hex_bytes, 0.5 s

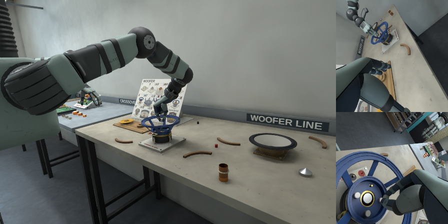R -46 238 854, 1 100 0, -88 1 47, 0, tips 12 30 104, 13 47 105, 5 38 53, -8 36 47. L -447 179 1043, 1 100 1, -92 1 39, 81, tips 13 18 100, 17 -93 103, 3 -97 101, -11 -97 98. Base. Camera 351, -2 23 97, 100 7 0

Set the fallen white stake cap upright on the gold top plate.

A265405D0812801A97FFF800800800800800800800800800800800800800800800800800800000800800800800800800800800800800800800800800800
